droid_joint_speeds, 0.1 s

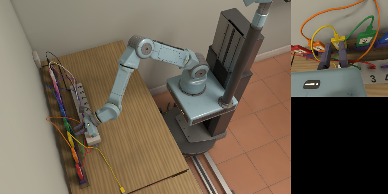R joints 6 48 31 96 46 -48 150, 775 132 144, 94 0 -33, 0 -100 -1, 21. Torso joints 456. Base. Camera 727 872 1303, -23 -55 -80, -93 38 0

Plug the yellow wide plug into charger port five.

[-0.10, -0.24, -0.14, 0.20, 0.10, 0.29, -0.48, 0.67, 0.001, 0.000, 0.000, 0.00]
